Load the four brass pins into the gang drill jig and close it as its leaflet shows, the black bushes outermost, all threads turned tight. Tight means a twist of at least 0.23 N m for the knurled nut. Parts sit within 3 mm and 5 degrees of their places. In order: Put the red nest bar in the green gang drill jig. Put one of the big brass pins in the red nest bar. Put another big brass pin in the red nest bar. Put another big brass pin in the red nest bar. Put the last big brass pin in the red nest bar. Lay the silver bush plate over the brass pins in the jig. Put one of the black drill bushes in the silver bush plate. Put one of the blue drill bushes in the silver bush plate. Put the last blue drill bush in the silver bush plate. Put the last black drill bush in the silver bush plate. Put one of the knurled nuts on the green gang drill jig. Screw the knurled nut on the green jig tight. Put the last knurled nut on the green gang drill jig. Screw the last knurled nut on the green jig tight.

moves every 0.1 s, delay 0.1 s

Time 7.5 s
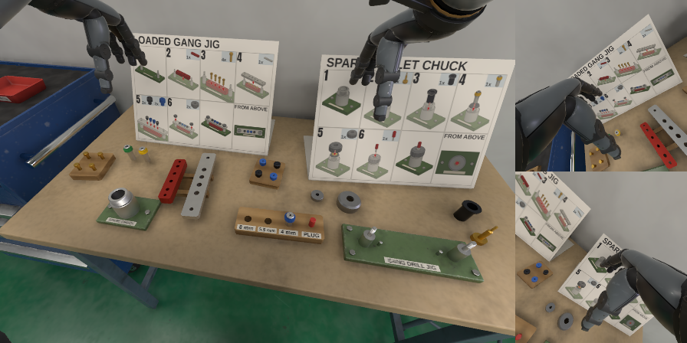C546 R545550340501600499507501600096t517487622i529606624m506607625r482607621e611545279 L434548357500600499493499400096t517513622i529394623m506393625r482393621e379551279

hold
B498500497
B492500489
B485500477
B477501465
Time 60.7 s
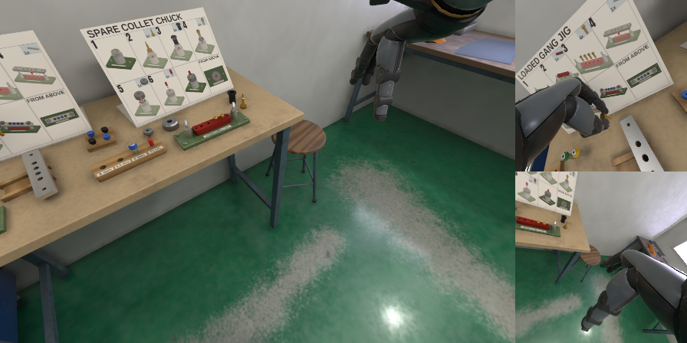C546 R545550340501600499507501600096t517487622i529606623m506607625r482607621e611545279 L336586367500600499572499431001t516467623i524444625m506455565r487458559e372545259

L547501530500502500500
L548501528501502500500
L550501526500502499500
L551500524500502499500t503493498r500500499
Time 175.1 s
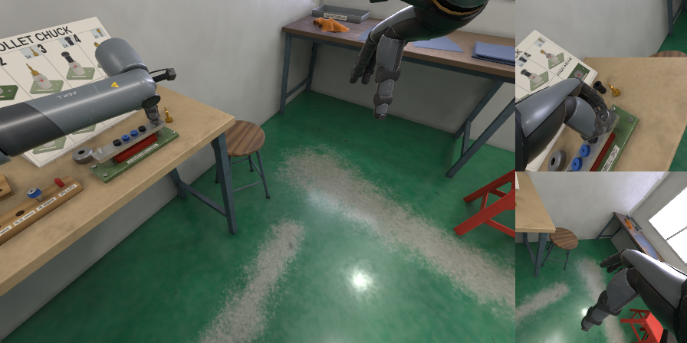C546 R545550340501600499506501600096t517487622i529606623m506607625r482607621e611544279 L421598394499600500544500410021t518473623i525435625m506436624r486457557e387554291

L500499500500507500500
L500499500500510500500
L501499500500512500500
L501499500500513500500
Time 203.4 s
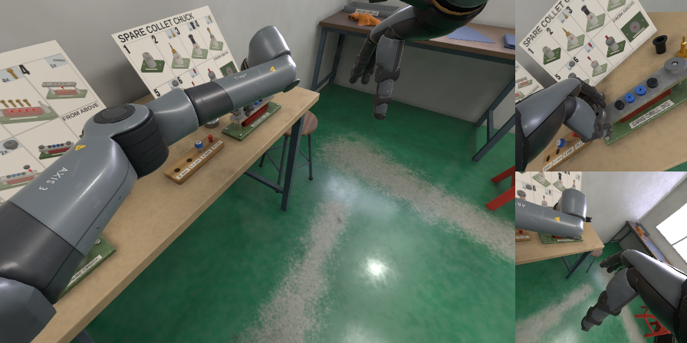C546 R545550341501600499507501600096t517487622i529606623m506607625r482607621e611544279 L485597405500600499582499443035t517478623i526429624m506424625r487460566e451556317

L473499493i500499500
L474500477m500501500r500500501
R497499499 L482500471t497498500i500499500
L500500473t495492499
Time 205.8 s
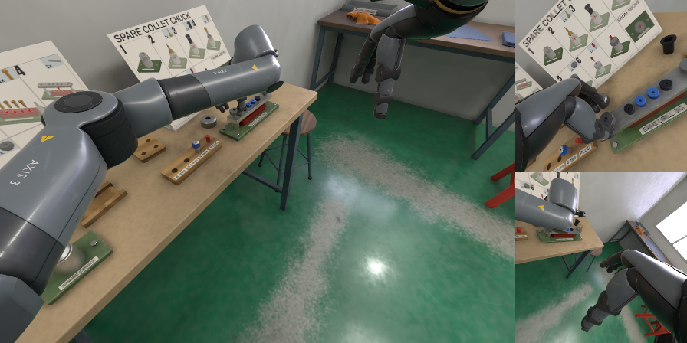C546 R544550341500600499506501600096t517487622i529606623m506607625r482607621e611544279 L475596400500600500582501443035t518481624i526430625m506429624r487460567e433553317

L527501502t499498500
L529502524e551492502
R503501500 L521501532e554489499
L499499528t501501500i499506499e532495498
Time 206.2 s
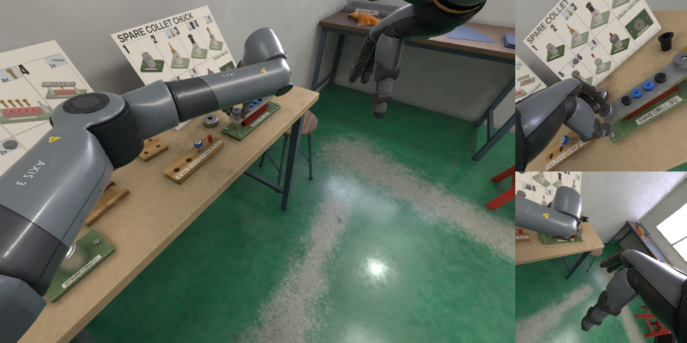C546 R544550341501600499506501600096t517487622i529606623m506607625r482607621e611544279 L483597401499600499582500443034t516477623i526425625m506428625r487460567e444553318

L482499514i500501500e496499500
R499499499 L475499492
R496499499 L474500476
L484500471t497498500
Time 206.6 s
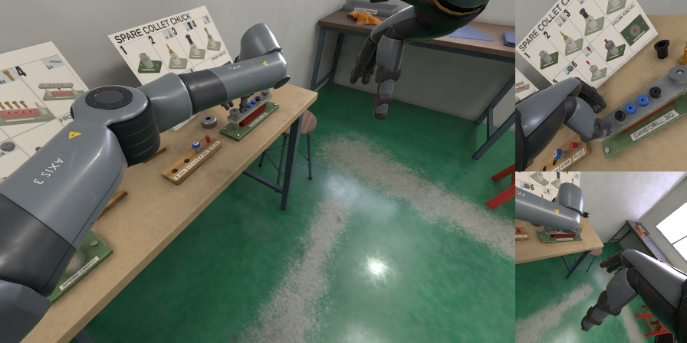C546 R545550340500600499506501600096t517487622i529606623m506607625r482607621e611544278 L479597406500600500582500442033t520479624i526429625m506429624r487460567e444550317

R498499500 L502500473t495492499
L521500488
L528501512t500499500e536497502
L527501529e558493501
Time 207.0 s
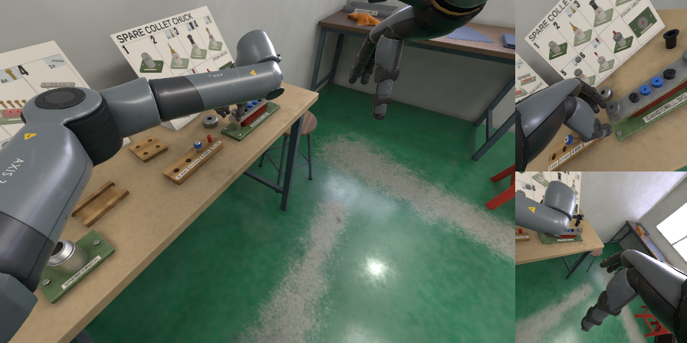C546 R544550341501600499506501600096t517487622i529606623m506607625r482607621e611544280 L480597398499600500582501443033t516477623i526426625m506429624r487460567e440550318

R503501500 L513500531e549495498
L492499524
R501500499 L478499505
L475500484
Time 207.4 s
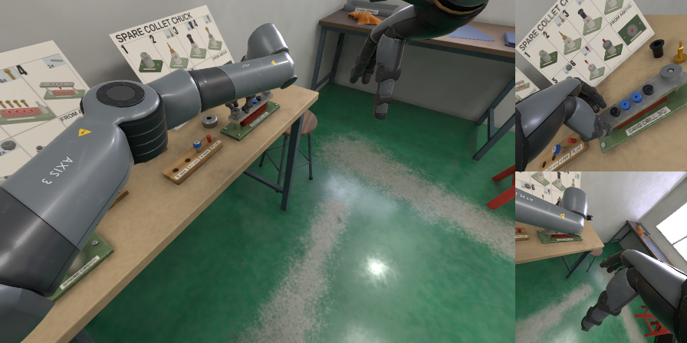C546 R544550340500600499506501600096t517487622i529606623m506607625r482607621e610544279 L481597408499600499582500443032t517477624i526429625m506429624r487460567e448549317

L475500472
R498499500 L490500471
R497499500 L511500477t496492499
L526500498t499497499
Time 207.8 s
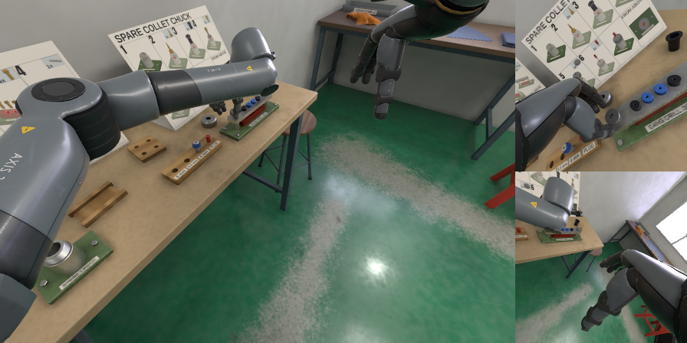C546 R544549341501600499506501600096t517487622i529606623m506607625r482607621e611544280 L477597398500600500582500443033t517479624i526429625m506429624r487460567e434548317

L528501521t500499500e546499502
R504501501 L524501531e557495499
L503500528i499506499
R503500499 L485499518i500502500
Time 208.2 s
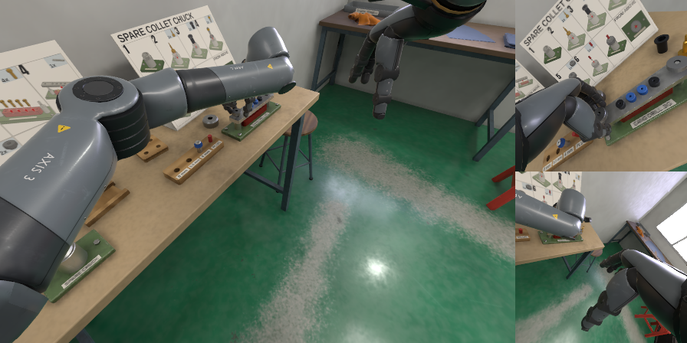C546 R545550341501600499507501600096t517487622i529606623m506607625r482607621e611544279 L485597406499600499582500443033t516477624i526429625m506426625r487460567e452547317

L475499497
R496499499 L474499478i500499500
L481499470
R498499499 L497500472
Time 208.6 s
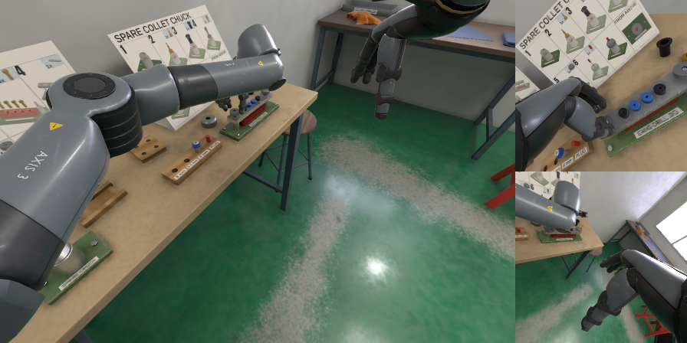C546 R545550340500600499506501600096t517487622i529606623m506607625r482607621e611544278 L478597404500600500582500442037t521483625i526430625m506429624r487460567e440546317

R498500500 L517500483t497494499
L528501507t500499499
L529501527
R503500501 L517500531t501501500i500505499
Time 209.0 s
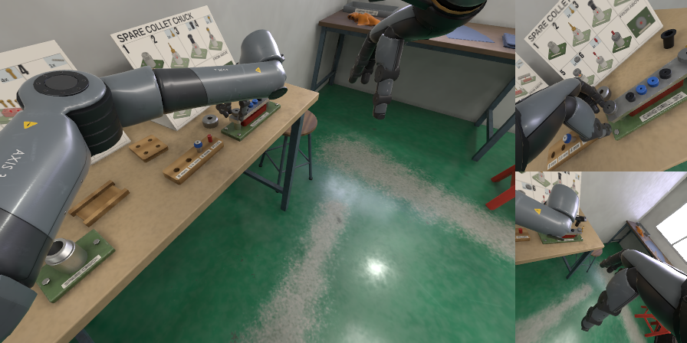C546 R544550341501600499506501600096t517487622i529606623m506607625r482607621e611544279 L483597401499600500582500443034t516477623i526424625m506429624r487460567e446547317

R503500500 L495500526
R502500499 L480500510i500501500m500505499e489497500
L474500488m500501500e454490501
R496499499 L474499473e442489499
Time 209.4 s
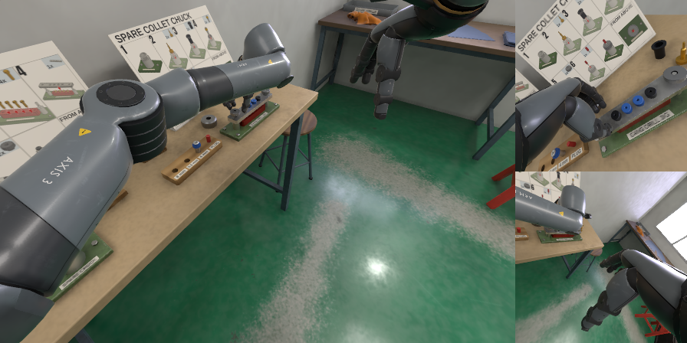C546 R545550340500600499507501600096t517487622i529606623m506607625r482607621e610544278 L480598408499600499582500443032t517478623i526429624m506429624r487460567e449548317

L487500470t496497500m500499500e459495497
R498499500 L506500474t495492499e483497498
R499500501 L523501492t499496500e515500502
L529500517t500499500e541504502
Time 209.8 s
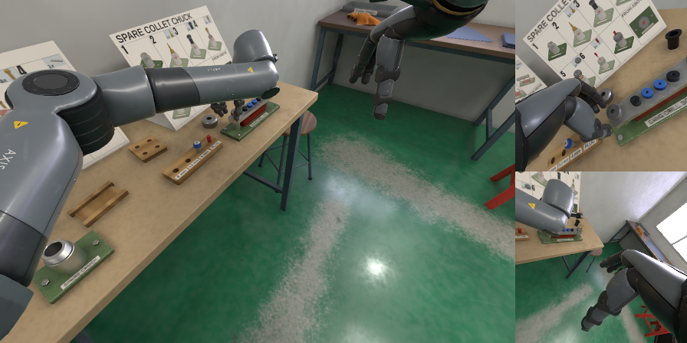C546 R544550340501600499506501600096t517487622i529606623m506607625r482607621e611544279 L477597397500600500582501443032t516478624i526429625m506429624r487460567e434545317

R503501500 L526500531e558508501
R503501500 L508501530i499506499
L488500521m500505499
R500499499 L476500501
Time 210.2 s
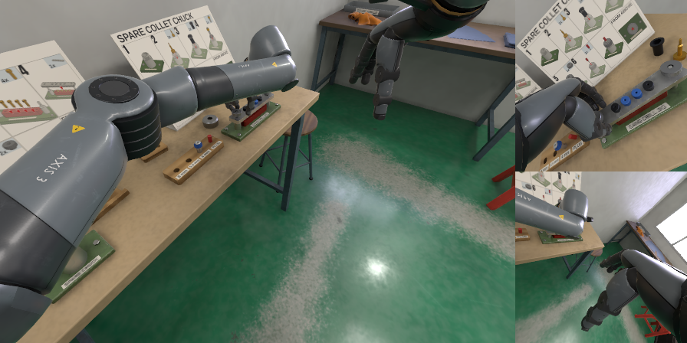C546 R544550340501600499507501600096t517487622i529606623m506607625r482607621e611544279 L484597406499600499582500443033t516477624i526429625m506427625r487460567e452548317

L473500481
L478499471
R498499499 L493500471
R497500500 L514500479t497492498e495495499
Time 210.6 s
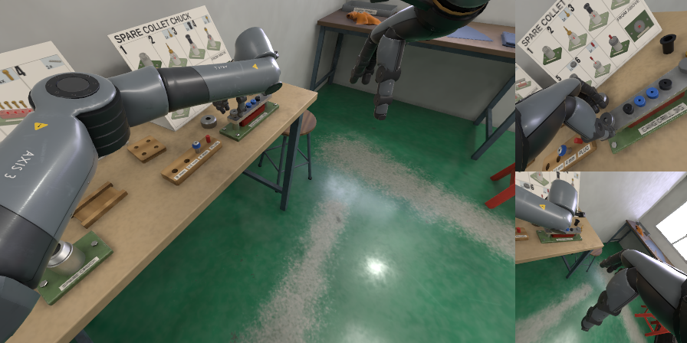C546 R545550340500600499506501600096t517487622i529606623m506607625r482607621e611544279 L476597401499600500582501443037t518483624i526430624m506429624r487460567e436546317

L527501502t500498499
R503501501 L530500525
L521500532
R503500500 L499501527t500501501
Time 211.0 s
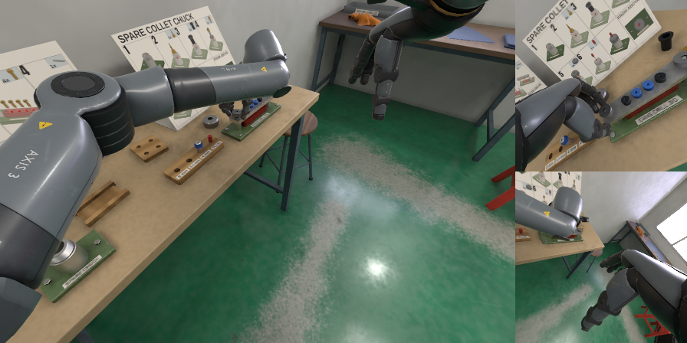C546 R544550341501600499507501600096t517487622i529606623m506607625r482607621e611544279 L484597403499600499582500443034t517477623i526427625m506425625r487460567e450547317

R502500499 L482501513
L475500492
L474499475e444489500
R498499499 L484500470
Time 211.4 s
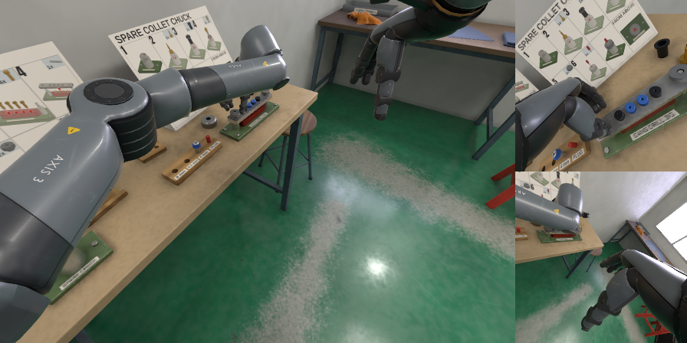C546 R545550340500600499506501600096t517487622i529606623m506607625r482607621e611544278 L479598407500600500582500442033t519479624i526429624m506429624r487460567e445548317

R498499499 L502500473t496492498
R497499501 L521500488t499495499
L528500513t500499499
R503501501 L528501530t500501500
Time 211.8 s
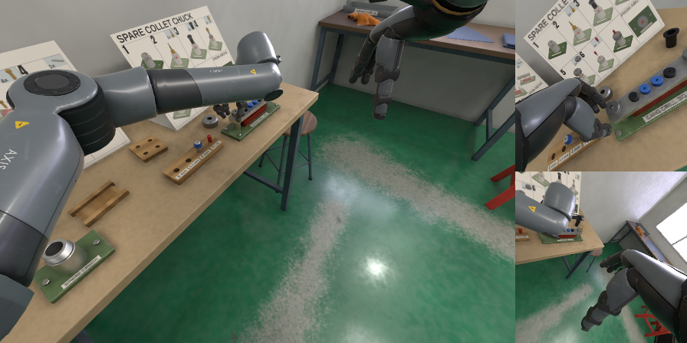C546 R544550341501600499506501600096t517487622i529606623m506607625r482607621e611544279 L479597397500600500582501443031t516477623i526429624m506429624r487460567e436545317

R504501500 L513501530
L492500523
L477499505
L474500484e450491501
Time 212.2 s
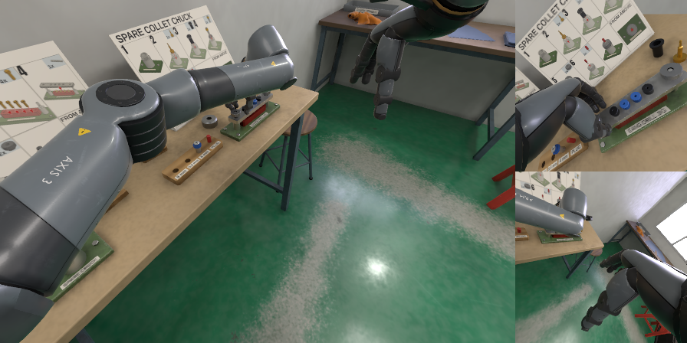C546 R544550340500600499507501600096t517487622i529606623m506607625r482607621e610544279 L482598408499600499582500443032t516477623i526429624m506429624r487460567e452549317

L474500473e443488498
R498500499 L479501478t496496499
R498500500 L488500491t497491499
Lt499496500
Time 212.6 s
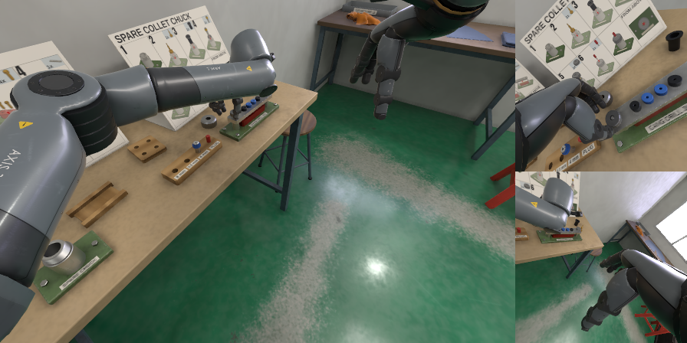C546 R544550340500600499506501600096t517487622i529606623m506607625r482607621e611544279 L473597400500600501582501443033t517479623i526430624m506429624r487460567e432545317

Lt500499500
L502500500
R501499498 L502499499
L506499496
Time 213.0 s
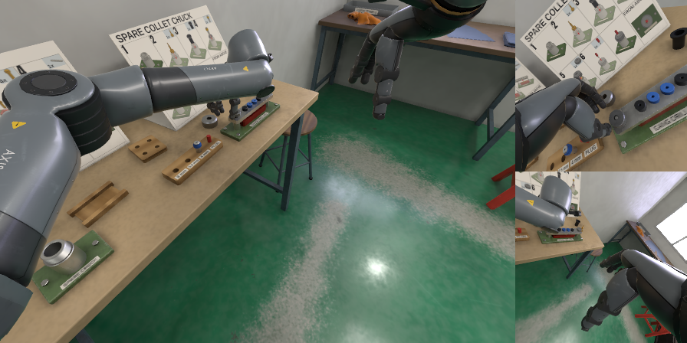C546 R544550341500600499506501600096t517487622i529606623m506607625r482607621e611544279 L473598400499600500582500443031t516477623i526430624m506429624r487460567e433545316

L517500488
L527501490
L528500510
L526500528
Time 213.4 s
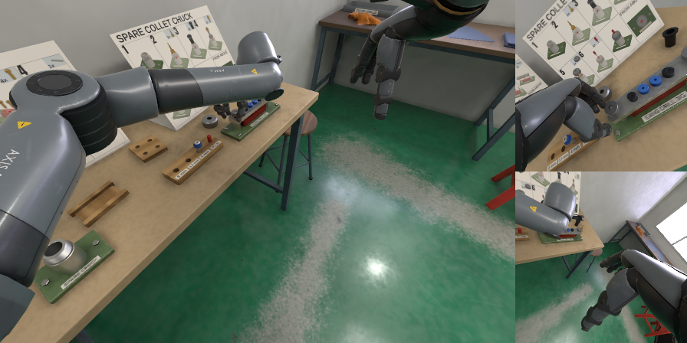C546 R545550340501600499506501600096t517487622i529606623m506607625r482607621e611544279 L480598397499600500582501443032t516477623i526428625m506429624r487460567e436545317

L513501531
L494500525
R502500500 L478500507501501500500
R497499499 L471500485
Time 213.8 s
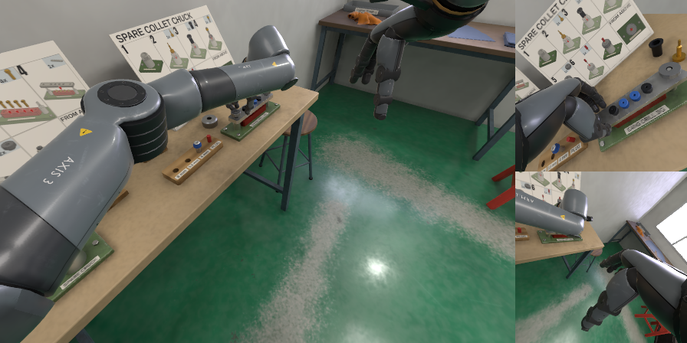C546 R544550340500600499506501600096t517487622i529606623m506607625r482607621e610544278 L481598408499600499582500443031t516477623i526429624m506429624r487460567e448548317

L473499471
R497499499 L489500470500499500500
R499499500 L510500476t496492499
R500500501 L526501498t499497500
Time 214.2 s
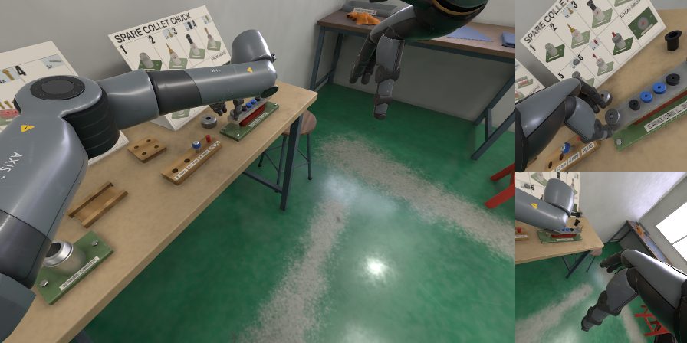C546 R544550340500600499506501600096t517487622i529606623m506607625r482607621e611544279 L475598399500600501582501443033t517479623i526430624m506429624r487460567e433547317

L529501521t500499500
R503501501 L524500532
R503501500 L503500528t501501500
R503500499 L485499517
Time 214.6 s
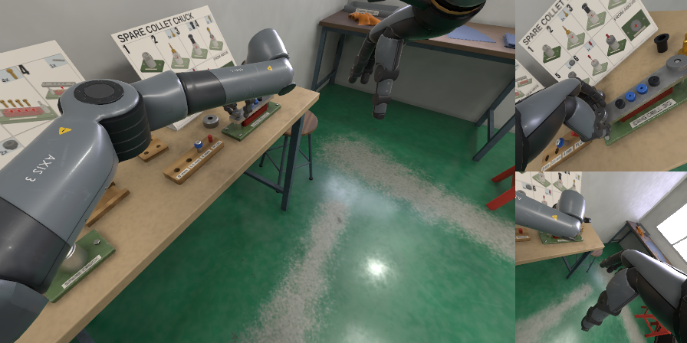C546 R544550341501600499506501600096t517487622i529606623m506607625r482607621e611544279 L485598406500600499582500443033t516477623i526429624m506426625r487460567e452549317

R500499498 L475500496e467495502
R496499499 L473500478e445491501
L480500471e450492497
L497500472
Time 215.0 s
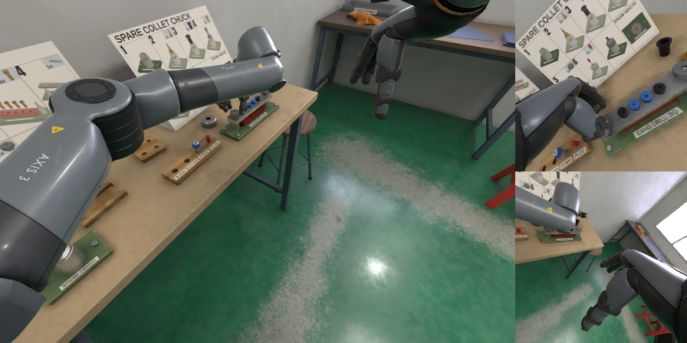C546 R544550340500600499506501600096t517487622i529606623m506607625r482607621e611544278 L478598404500600500582500442037t522483624i526430624m506429624r487460567e440548317

R498499500 L517500483t496493499
L527500506t499498500
R503501501 L529500527
L518500532
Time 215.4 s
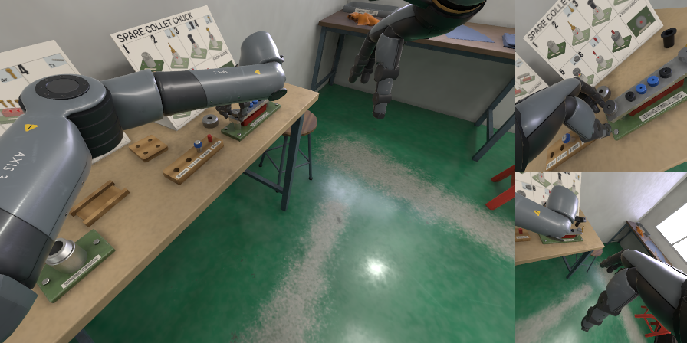C546 R544549341501600499506501600096t517487622i529606623m506607625r482607621e611544280 L481598399499600500582501443033t516477623i526425625m506429624r487460567e438547317

R504500500 L496500526
L480500509
R498499498 L474500488
L474500474e443491499
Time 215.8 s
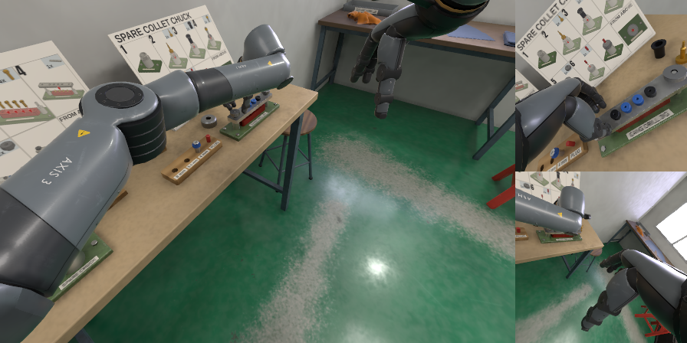C546 R545550340500600499507501600096t517487622i529606623m506607625r482607621e610544279 L480598408499600499582500443031t516477623i526429624m506429624r487460567e448549317

R497500500 L486500470
L505499473t495492499
R498500500 L523500492
L528501517t500499500
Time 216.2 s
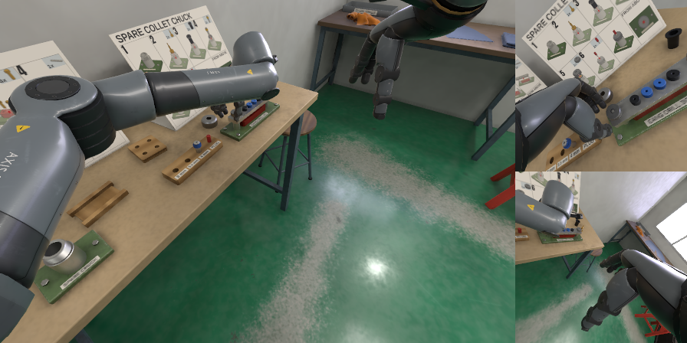C546 R544550341501600499506501600096t517487622i529606623m506607625r482607621e611544279 L479598397500600501582500443031t516477623i526430624m506429624r487460567e436547317

R503501501 L526501532i500501500
L509500530
R503500499 L489499521i500502500
R501499498 L476499500
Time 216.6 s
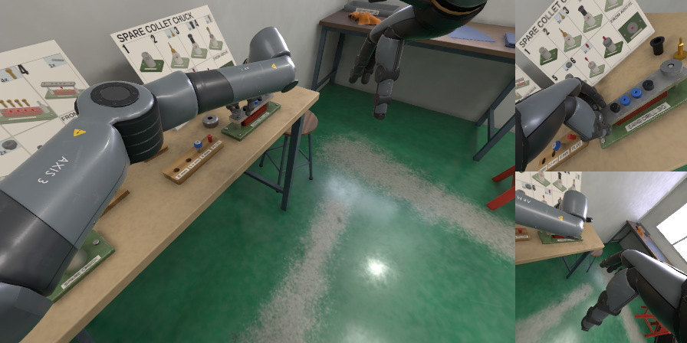C546 R544550340501600499506501600096t517487622i529606623m506607625r482607621e611544279 L484598406500600499582500443032t516477624i526429625m506428625r487460567e451549317

R497498499 L473499480e447491502
L478499473
R498499499 L493500484t495498499
R497499499 L511499501t494492499
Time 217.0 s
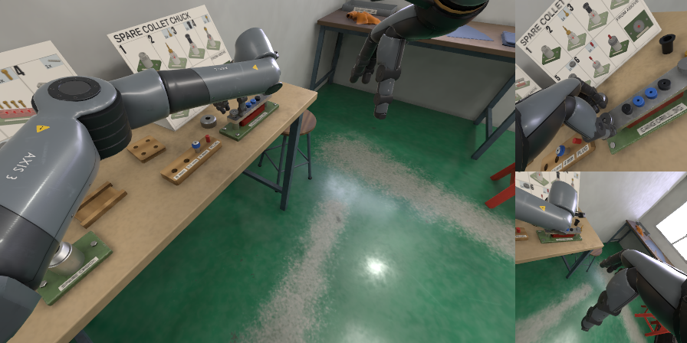C546 R544550340500600499506501600096t517487622i529606623m506607625r482607621e611544278 L476598402500600500582500443038t521484624i526429625m506429624r487460567e436547316

L516500506t497494499
R503502502 L509501503
L503500501
R499499498 Lt501498500
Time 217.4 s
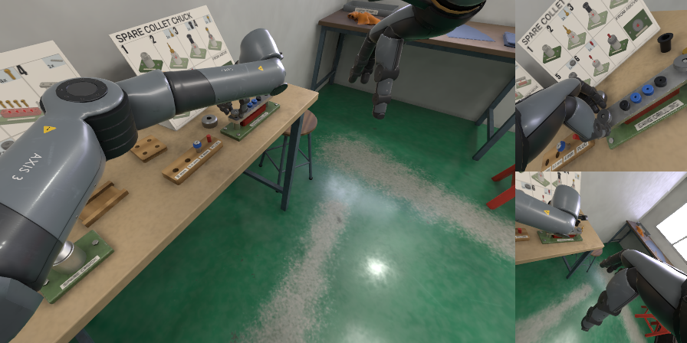C546 R544550341500600499507501600096t517487622i529606623m506607625r482607621e610544279 L480598402500600500582500443030t515476623i526430625m506429624r487460567e440548317

hold
Lt502500500i500503500m500502500
L500500500500501500500t501501500i500505500m500505500
L499500500500503500500t501501500
